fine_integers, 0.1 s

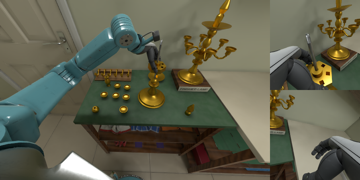R 455 -332 294, 5 12 -99, 91 -41 0, 52, tips 15 13 124, 24 80 125, 6 80 125. L 581 115 235, 10 -49 -87, -99 -16 -2, 66, tips 15 -7 125, 22 -88 126, 5 -87 125. Base. Camera 172 35 488, 63 30 -72, 43 -90 0
45484,-33159,29445,-25713,-16635,-1690,5236,1529,1288,12442,2415,8045,12534,590,8003,12519,58081,11545,23451,21023,-17923,5827,6562,1486,-677,12452,2217,-8751,12578,541,-8727,12510,0,0,0

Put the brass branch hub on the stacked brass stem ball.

45448,-33180,29463,-25719,-16637,-1696,5226,1538,1276,12439,2413,8064,12535,586,7958,12513,58082,11546,19751,21030,-17931,5835,5069,1792,-4416,11769,2136,-6863,12459,547,-6806,12196,9,-3,0
